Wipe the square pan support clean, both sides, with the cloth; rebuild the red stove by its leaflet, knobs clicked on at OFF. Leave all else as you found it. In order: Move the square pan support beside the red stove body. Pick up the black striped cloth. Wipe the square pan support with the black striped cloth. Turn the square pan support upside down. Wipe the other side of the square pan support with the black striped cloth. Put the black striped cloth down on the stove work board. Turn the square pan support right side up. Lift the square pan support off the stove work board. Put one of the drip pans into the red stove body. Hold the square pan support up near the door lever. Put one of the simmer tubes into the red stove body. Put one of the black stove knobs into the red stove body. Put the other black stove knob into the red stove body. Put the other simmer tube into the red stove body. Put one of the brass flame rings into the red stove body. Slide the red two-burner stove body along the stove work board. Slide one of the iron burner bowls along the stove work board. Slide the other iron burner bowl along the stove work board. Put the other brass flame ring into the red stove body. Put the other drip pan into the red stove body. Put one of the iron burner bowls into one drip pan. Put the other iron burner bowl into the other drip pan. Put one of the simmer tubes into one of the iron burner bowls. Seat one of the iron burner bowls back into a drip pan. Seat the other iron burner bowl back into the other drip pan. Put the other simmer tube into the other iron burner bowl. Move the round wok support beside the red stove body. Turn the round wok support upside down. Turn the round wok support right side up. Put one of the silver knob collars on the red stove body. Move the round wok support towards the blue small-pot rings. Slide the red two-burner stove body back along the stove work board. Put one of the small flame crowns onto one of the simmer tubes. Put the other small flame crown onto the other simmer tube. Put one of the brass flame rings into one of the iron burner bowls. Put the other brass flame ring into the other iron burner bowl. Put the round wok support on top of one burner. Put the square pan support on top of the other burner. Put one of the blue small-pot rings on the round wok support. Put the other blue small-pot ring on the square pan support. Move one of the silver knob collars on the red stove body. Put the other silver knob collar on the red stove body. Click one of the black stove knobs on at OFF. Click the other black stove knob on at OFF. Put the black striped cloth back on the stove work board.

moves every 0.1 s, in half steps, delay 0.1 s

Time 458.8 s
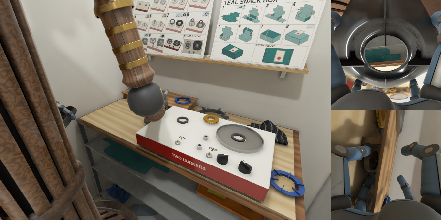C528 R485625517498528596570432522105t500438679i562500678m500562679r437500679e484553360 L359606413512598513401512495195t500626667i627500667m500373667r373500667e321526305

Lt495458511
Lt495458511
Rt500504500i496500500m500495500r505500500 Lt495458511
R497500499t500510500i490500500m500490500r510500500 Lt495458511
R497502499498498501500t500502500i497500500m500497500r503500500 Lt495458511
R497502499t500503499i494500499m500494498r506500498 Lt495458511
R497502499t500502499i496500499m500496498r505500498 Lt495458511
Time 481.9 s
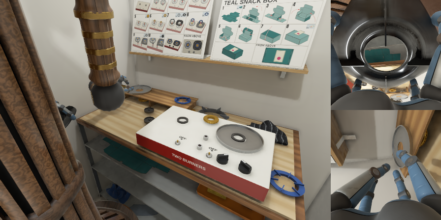C528 R431596528540523589429569514008t500514671i542505690m499541690r459503690e451556376 L359606413512598513401513495195t500626667i627500667m500373667r373500667e321526305

Rt500507495i495500499m500493499r507500499 Lt495458511
Rt500503497i498500499m500494499r505500499 Lt495458511
Rt500486511i510499501m500508501r491499501 Lt495458511
Rt500448527i538497502m500534501r463498501 Lt495458511
Rt500411527i562496495m501559494r439497494 Lt495458511
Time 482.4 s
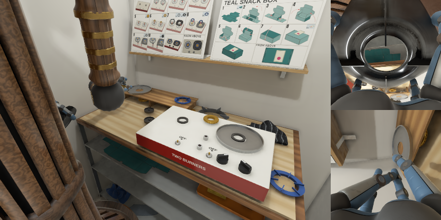C528 R431596528540523589429569514000t500524664i534505690m499537691r465503690e451556376 L359606413512598513401513495195t500626667i627500667m500373667r373500667e321526305

Rt500389506i563496488m501562487r438497488 Lt495458511r563498512
Rt500417495i544497488m501544488r455498488 Lt495458511
Rm500523492 Lt495458511
Rt500476490i509500496m500509496 Lt495458511
Rt500488493 Lt495458511
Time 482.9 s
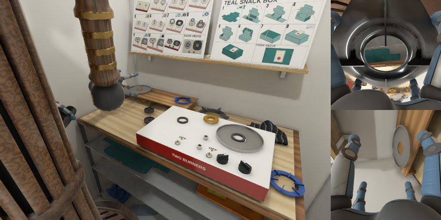C528 R431596528540523589429569514187t500401685i607500681m500607681r393500680e451556376 L359606413512598513401513495195t500626667i627500667m500373667r373500667e321526305

Rt500492496i501500499 Lt495458511
Rt500499499 Lt495458511
Rt500508500i497500500m500497500r503500499 Lt495458511
R501498497502500499500t500514500i492500500m500491500r508500499 Lt495458511
R500498500t500512500i488500500m500488500r511500500 Lt495458511
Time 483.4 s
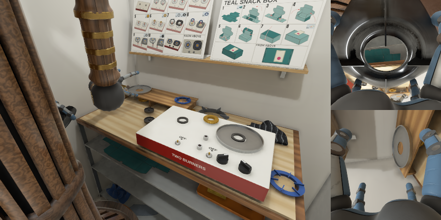C528 R431596528540523589429569514195t500392679i609500679m500609679r391500679e451556376 L359606413512598513401513495195t500626667i627500667m500373667r373500667e321526305

R498498501504500498500t500508500i489500500m500489500r511500500 Lt495458511
R498496501507498496500t500505500i489500500m500489500r512500500 Lt495458511
R497494504509498495500t500504500i489500500m500489500r511500500 Lt495458511r562499512
R497494504509500495500t500505500i489500500m500489500r511500500 Lt495458511
R497494504512500496500t500506500i489500500m500489500r511500500 Lt495458511
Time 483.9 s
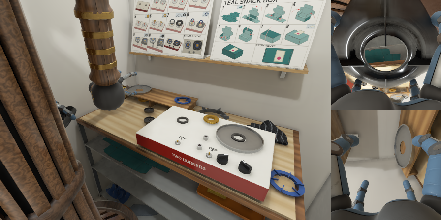C528 R430596528540518590430570517164t500407679i591500679m500591679r409500679e451556377 L359606413512598513401513495195t500626667i627500667m500373667r373500667e321526305

R497494504512500496500t500507500i496500500m500495500r505500500 Lt495458511
R497496504509500495500t500508500i496500500m500496500r504500500 Lt495458511
R496496502507500496500t500500501i494500500m500494500r506500500 Lt495458511
R498496501505500497500t500514501i472500498m500472498r528500498 Lt495458511
Rt500502500i499500500m500500499r501500500 Lt495458511
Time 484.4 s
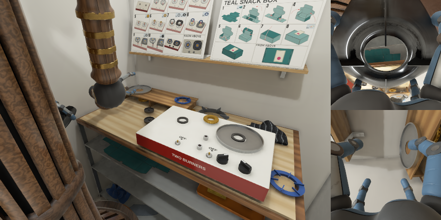C528 R429595530540508591433571523144t500416679i580500679m500580679r420500679e451556380 L359606413512598513401513495195t500626667i627500667m500373667r373500667e321526305

Rt500502499i507500500m500507500r493500500 Lt495458511
Lt495458511
Rm500506500 Lt495458511
Lt495458511
Lt495458511
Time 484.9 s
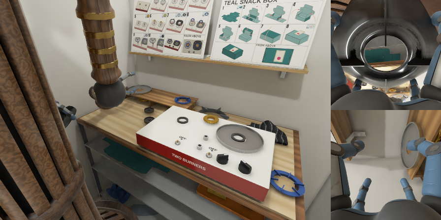C528 R429594530540507591434571524140t500420679i579500679m500580679r421500679e451556381 L359606413512598513401513495195t500626667i627500667m500373667r373500667e321526305

Lt495458511
L501498497t495458511
R501506497e501508502 L501506497t495458511e500508500
R501522497e501524502 L501520497t495458511m500566512e500524500
R502536499e500538500 L501534497t495458511e500538500
R499546498e499542503 L501546497t495458511e500544500
R501552497e500542504 L501552497t495458511e498544501
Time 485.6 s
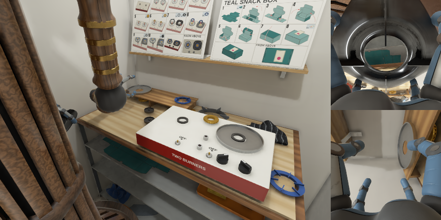C528 R429600530540507591434571524140t500420679i579500679m500580679r421500679e451560381 L359612413512598513401513495195t500626667i627500667m500373667r373500667e321530305

R502546499e499542503 L499544498t495458511e500542500
R502540499e500542500 L499538498t495458511e500542500
R501538497e499542498 L501536497t495458511e500542500
R500540496e499542498 L501538497t495458511e500542500
R498540496e500542500 L502538499t495458511e500542500
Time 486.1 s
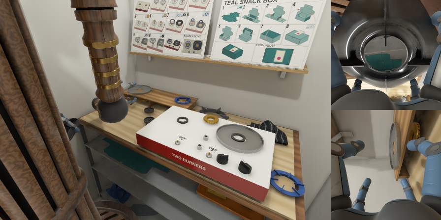C528 R429613530540507591434571524140t500420679i579500679m500580679r421500679e451572382 L359625413512598513401513495195t500626667i627500667m500373667r373500667e321542305

R504534498e501542497 L501532497t495458511e500540500
R502518499e500534496 L501518497t495458511e501532497
Lt495458511
Lt495458511
R501500497 Lt495458511
